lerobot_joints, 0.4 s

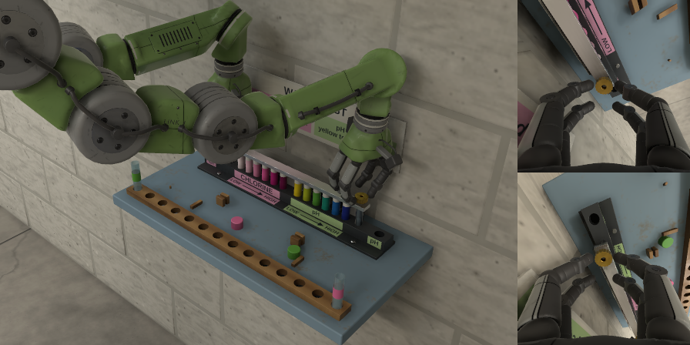R joints 18 37 23 39 145 122 -40, 637 -345 97, 4 11 -99, -95 32 0, 28, tips 18 -22 146, 18 22 147, -18 21 146, -18 -21 146. L joints -22 48 4 47 133 120 130, 640 -7 97, 6 8 -99, -86 51 -1, 29, tips 19 22 147, 18 -22 147, -18 -22 146, -18 22 147. Torso joints 793. Base. Camera -230 -861 770, 63 56 -54, 66 -75 1
{"right_j1.pos": 17.7, "right_j2.pos": 36.9, "right_j3.pos": 22.5, "right_j4.pos": 39.2, "right_j5.pos": 144.8, "right_j6.pos": 121.7, "right_j7.pos": -39.7, "right_grip.pos": 22, "right_thumb_x.pos": 18.4, "right_thumb_y.pos": -22.1, "right_thumb_z.pos": 146.3, "right_index_x.pos": 18.4, "right_index_y.pos": 21.8, "right_index_z.pos": 146.6, "right_middle_x.pos": -18.4, "right_middle_y.pos": 21.4, "right_middle_z.pos": 146.4, "right_ring_x.pos": -18.4, "right_ring_y.pos": -21.3, "right_ring_z.pos": 146.4, "left_j1.pos": -22.4, "left_j2.pos": 47.7, "left_j3.pos": 4.3, "left_j4.pos": 46.6, "left_j5.pos": 133.4, "left_j6.pos": 120.0, "left_j7.pos": 130.3, "left_grip.pos": 23, "left_thumb_x.pos": 18.7, "left_thumb_y.pos": 22.3, "left_thumb_z.pos": 147.0, "left_index_x.pos": 18.4, "left_index_y.pos": -22.2, "left_index_z.pos": 146.7, "left_middle_x.pos": -18.4, "left_middle_y.pos": -21.6, "left_middle_z.pos": 146.4, "left_ring_x.pos": -18.4, "left_ring_y.pos": 21.9, "left_ring_z.pos": 146.9, "t1.pos": 792.6, "forward.pos": 0.0, "left.pos": 0.0, "turn_left.pos": 0.0}

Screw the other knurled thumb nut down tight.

{"right_j1.pos": 16.1, "right_j2.pos": 32.2, "right_j3.pos": 32.7, "right_j4.pos": 32.1, "right_j5.pos": 139.4, "right_j6.pos": 122.2, "right_j7.pos": -93.3, "right_grip.pos": 22, "right_thumb_x.pos": 18.4, "right_thumb_y.pos": -22.6, "right_thumb_z.pos": 146.1, "right_index_x.pos": 18.4, "right_index_y.pos": 21.6, "right_index_z.pos": 146.6, "right_middle_x.pos": -18.4, "right_middle_y.pos": 21.2, "right_middle_z.pos": 146.6, "right_ring_x.pos": -18.4, "right_ring_y.pos": -21.0, "right_ring_z.pos": 146.4, "left_j1.pos": -20.3, "left_j2.pos": 46.5, "left_j3.pos": 2.2, "left_j4.pos": 51.7, "left_j5.pos": 135.9, "left_j6.pos": 124.9, "left_j7.pos": 166.1, "left_grip.pos": 23, "left_thumb_x.pos": 18.7, "left_thumb_y.pos": 22.4, "left_thumb_z.pos": 147.0, "left_index_x.pos": 18.4, "left_index_y.pos": -22.7, "left_index_z.pos": 146.6, "left_middle_x.pos": -18.4, "left_middle_y.pos": -21.8, "left_middle_z.pos": 146.4, "left_ring_x.pos": -18.4, "left_ring_y.pos": 22.1, "left_ring_z.pos": 146.9, "t1.pos": 793.8, "forward.pos": 0.0, "left.pos": 0.0, "turn_left.pos": 0.0}
